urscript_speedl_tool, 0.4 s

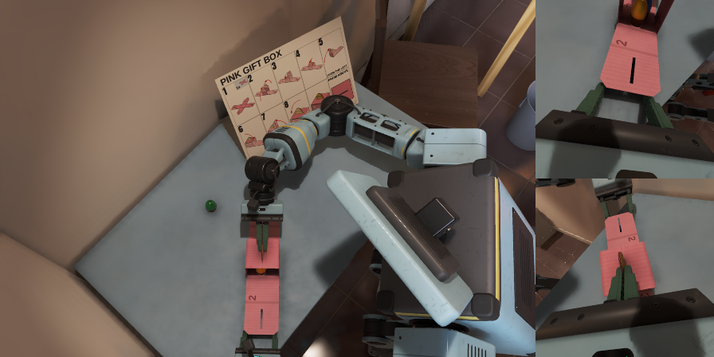R -57 1235 372, -2 59 -81, -100 0 2, 2. L -67 1300 145, 1 70 71, 100 1 -2, 67. Base. Camera 1321, -3 91 42, 100 4 0

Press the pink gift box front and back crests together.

speedl(in_tool([0.000, 0.000, 0.000, 0.00, 0.00, 0.00]), a=5) # right
rq_move(254) # right
speedl(in_tool([0.033, 0.001, -0.027, 0.00, 0.00, 0.00]), a=5) # left
rq_move(152) # left
set_base([0.000, 0.000, 0.000])
